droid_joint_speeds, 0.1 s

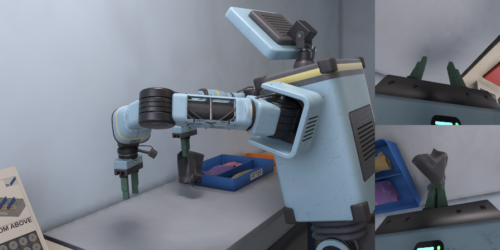R joints 102 5 -89 59 -91 91 -126, 560 -18 185, 0 0 -100, -1 100 0, 3. L joints 119 53 -122 91 -80 71 -130, 499 369 134, 0 0 -100, -28 96 0, 51. Torso joints 496. Base. Camera -451 1272 534, 60 -78 -14, -79 -60 -5

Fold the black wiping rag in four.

[0.01, 0.07, 0.03, -0.34, 0.02, -0.01, -0.28, 0.96, 0.00, 0.00, 0.00, 0.00, 0.00, 0.00, 0.00, 0.53, 0.000, 0.000, 0.000, 0.00]
